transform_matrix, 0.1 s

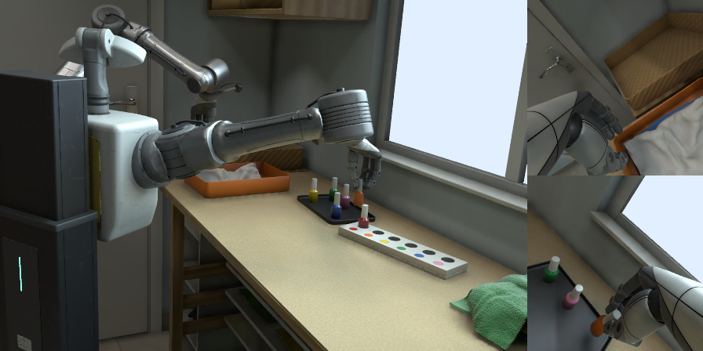R 580 -495 106, 0 0 -100, 92 -39 0, 8, tips 16 37 134, 25 63 136, 7 61 136, -11 56 131. L 571 37 167, -5 -9 -99, -54 -84 11, 28, tips 15 -28 134, 25 -72 135, 6 -73 136, -11 -73 131. Base. Camera -917 -1008 517, 85 47 -25, 50 -87 5
right matrix: 0.391 0.920 -0.001 0.580 0.920 -0.391 -0.002 -0.495 -0.002 0.000 -1.000 0.106; gripper: 0.008; thumb: 0.016 0.037 0.134; index: 0.025 0.063 0.136; middle: 0.007 0.061 0.136; ring: -0.011 0.056 0.131
left matrix: 0.840 -0.540 -0.054 0.571 -0.543 -0.835 -0.091 0.037 0.004 0.106 -0.994 0.167; gripper: 0.028; thumb: 0.015 -0.028 0.134; index: 0.025 -0.072 0.135; middle: 0.006 -0.073 0.136; ring: -0.011 -0.073 0.131
base: 0.000 0.000 0.000

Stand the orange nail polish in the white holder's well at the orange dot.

right matrix: 0.391 0.920 -0.002 0.574 0.920 -0.391 -0.003 -0.500 -0.003 0.000 -1.000 0.140; gripper: 0.000; thumb: 0.017 0.047 0.132; index: 0.024 0.056 0.133; middle: 0.006 0.057 0.134
left index: 0.025 -0.073 0.135
